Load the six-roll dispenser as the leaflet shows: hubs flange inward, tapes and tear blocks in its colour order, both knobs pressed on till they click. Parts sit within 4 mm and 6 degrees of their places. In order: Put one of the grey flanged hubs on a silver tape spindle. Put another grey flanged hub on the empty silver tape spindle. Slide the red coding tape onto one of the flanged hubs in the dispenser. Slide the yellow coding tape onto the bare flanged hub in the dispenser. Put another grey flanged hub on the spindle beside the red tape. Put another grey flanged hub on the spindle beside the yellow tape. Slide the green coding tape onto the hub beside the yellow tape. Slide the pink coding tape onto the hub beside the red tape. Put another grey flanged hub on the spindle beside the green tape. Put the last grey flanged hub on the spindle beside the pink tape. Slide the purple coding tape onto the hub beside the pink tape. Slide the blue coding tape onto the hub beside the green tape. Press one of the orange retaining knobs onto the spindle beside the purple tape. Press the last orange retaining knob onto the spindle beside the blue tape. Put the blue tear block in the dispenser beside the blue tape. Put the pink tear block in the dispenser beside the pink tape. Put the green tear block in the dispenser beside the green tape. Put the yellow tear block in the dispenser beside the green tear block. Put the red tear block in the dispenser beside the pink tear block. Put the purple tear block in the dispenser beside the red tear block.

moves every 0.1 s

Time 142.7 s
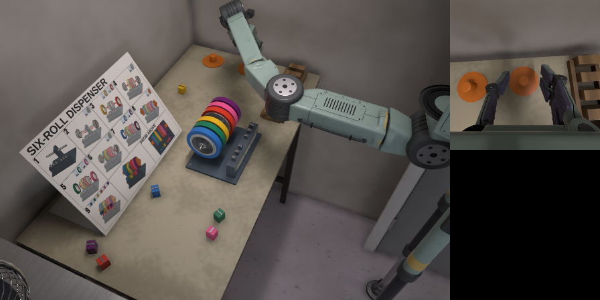C548 R523692547527583549588500452059e537655434

R499510501
R499502500
hold
hold
R499509499
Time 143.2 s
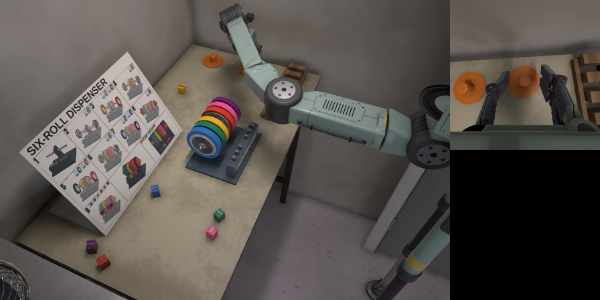C548 R523694547527583550588500452059e537656433

R499517499499499500500
R499520500
R500517500
R500516500
R500514500
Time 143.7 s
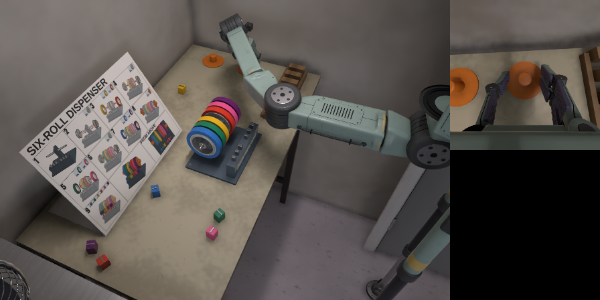C548 R522704547526583549588500453059e537661433

R500508500
R500502500
hold
R500500500500500501460
R500500500500500501460
R500500500500500500460
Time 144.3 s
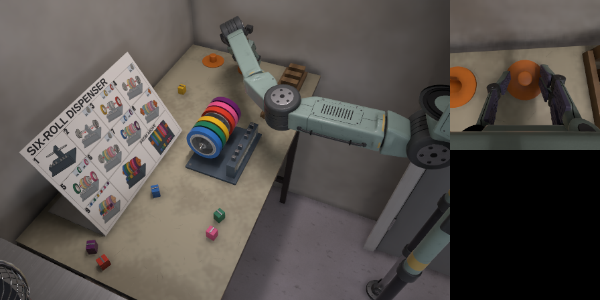C548 R522705547526583549588500453052e537662432

R500500500500500500460
R500500500500500500460
R500499500500500500464
hold
hold
